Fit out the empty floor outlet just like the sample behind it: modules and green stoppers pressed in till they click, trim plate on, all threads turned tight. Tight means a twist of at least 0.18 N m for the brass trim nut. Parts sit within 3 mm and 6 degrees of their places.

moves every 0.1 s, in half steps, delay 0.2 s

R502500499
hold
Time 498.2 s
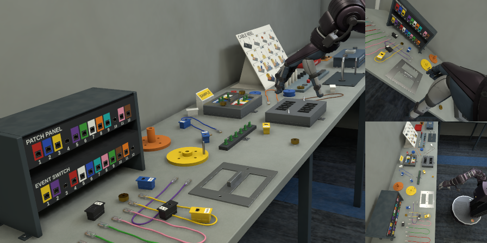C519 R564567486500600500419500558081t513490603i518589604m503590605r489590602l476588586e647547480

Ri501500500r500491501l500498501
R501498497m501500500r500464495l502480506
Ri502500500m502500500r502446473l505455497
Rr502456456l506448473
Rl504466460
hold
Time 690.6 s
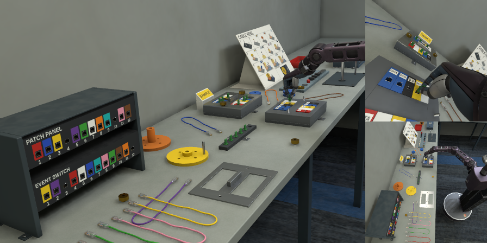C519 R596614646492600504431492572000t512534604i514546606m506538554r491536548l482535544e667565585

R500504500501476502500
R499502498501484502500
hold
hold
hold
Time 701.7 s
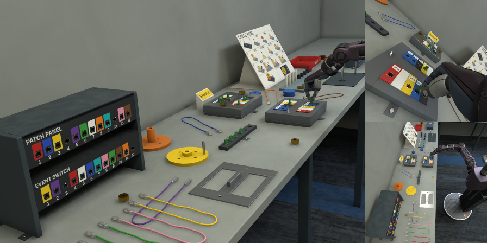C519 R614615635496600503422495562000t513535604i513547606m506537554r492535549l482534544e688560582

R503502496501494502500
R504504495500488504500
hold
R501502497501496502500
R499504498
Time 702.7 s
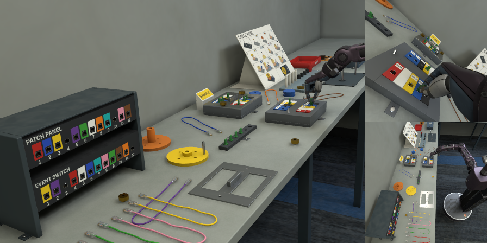C519 R614616635493600503419493558000t513535604i513547606m506537554r492535549l482534544e688560582

hold
hold
R499500498
R499494498
R501496497
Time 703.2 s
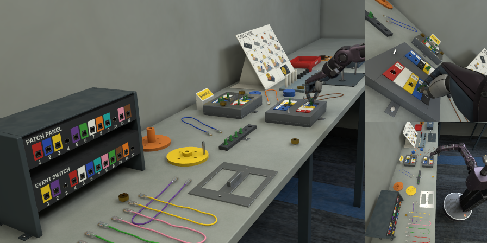C519 R614616635493600503419492558000t513535604i513547606m506537554r492535549l482534544e688560582

R500498496
R502502495
R500504496
R501506497
R499508498
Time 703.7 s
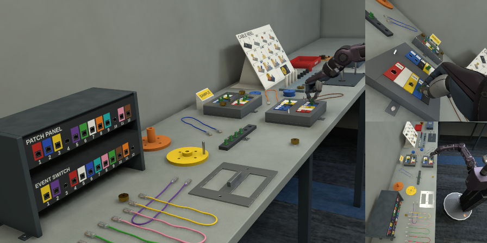C519 R614616635493600503419493558000t513535604i513547606m506537554r492535549l482534544e689560582

hold
hold
hold
R500502496t502509497i502489496
R500506496t503518492i504481491m500500501l501500501
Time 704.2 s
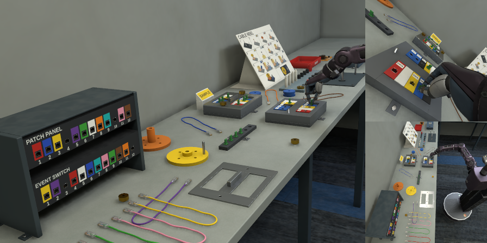C519 R614618635493600503419493558000t513535604i513547606m506537554r492535549l482534544e689560582

R501514497t504527486i506473484l501500500
R501522497i506472484m500500499r500501499
R501526497
R501532497l500501499
R499534498t504527485i506473485r500500499
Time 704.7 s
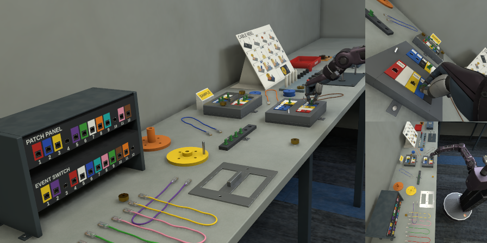C519 R614619635492600504419491558000t513536604i514546605m506537554r492536548l482534544e688560582

R501530497
R499518498
R499506498
R499498498
R501492497
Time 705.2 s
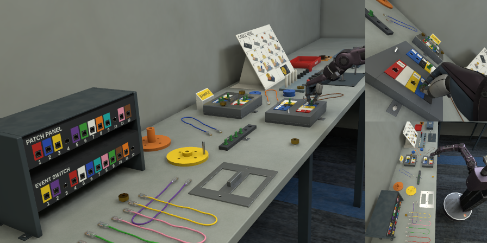C519 R614619635492600504419491558000t513537604i514547605m506537553r492536547l482535543e688560582

hold
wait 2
R500496496t502514494i503485494
R500498496t500499500i500499500
Rt500498500i499502500
R498492496t500496500i499503500
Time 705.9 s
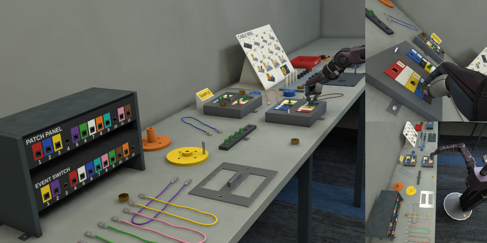C519 R615618635493600503419493558000t513536604i515547606m506537553r492536547l482535543e689560582

R499474498t500488500i499509499m500500502r500500501l500499501
R495458496t500487500i499511499m500499504r500499504l500500503
R472458481t500490500i499506499r500499503l500499503
R439472462499498498500m499499506r500499505l501498503
R408486444498496496500i500499500m499500505r500499504l500498504
